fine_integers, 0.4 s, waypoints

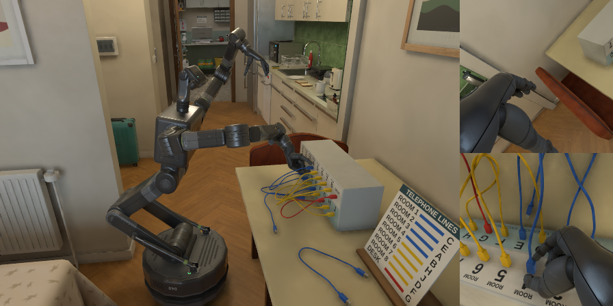R 676 -151 927, 89 -44 -13, -15 -3 -99, 14, tips 16 27 124, 15 67 125, 7 44 69, -10 41 61, -22 40 55. L 400 300 1265, 0 0 -100, -100 0 0, 96, tips 15 12 123, 21 -106 124, 4 -106 125, -13 -107 122, -28 -104 102. Base. Camera 517 -1451 1557, -14 90 -40, 99 15 -2
67565,-15112,92689,-11169,16220,-15159,1354,1593,2675,12437,1512,6692,12531,676,4366,6891,-985,4072,6136,-2164,4008,5549,39992,30032,126543,22199,-22196,-3,9600,1504,1201,12308,2109,-10566,12423,398,-10620,12530,-1253,-10690,12154,-2813,-10438,10221,0,0,0

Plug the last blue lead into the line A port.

66850,-14811,92774,-11159,16219,-15162,1299,1505,2658,12405,1539,6744,12538,625,4212,7215,-986,4063,6470,-2178,4023,5773,40002,30031,126535,22205,-22205,-12,9600,1504,1200,12308,2109,-10565,12424,398,-10619,12530,-1253,-10691,12154,-2813,-10438,10221,23,-3,6
